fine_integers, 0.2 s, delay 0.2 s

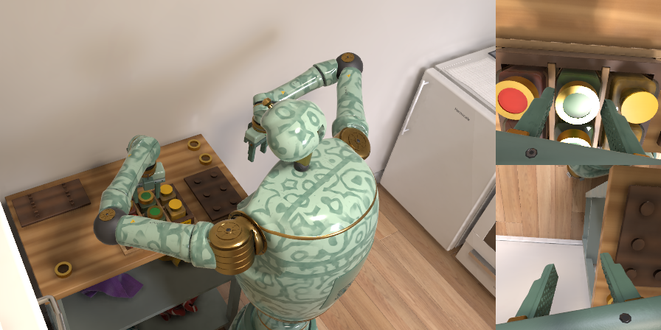R 363 -238 992, 1 1 -100, 0 100 1, 53. L 503 129 946, 1 0 -100, -44 -90 0, 57. Base. Camera -378 824 2238, 41 -57 -71, -74 -66 10
36322,-23769,99230,-36,31360,178,5255,50257,12923,94572,-30603,7074,-102,5703,0,0,0

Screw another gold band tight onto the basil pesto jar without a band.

36314,-23740,99235,-37,31360,174,5255,50237,12992,94508,-30807,-6129,-100,5703,4,1,1
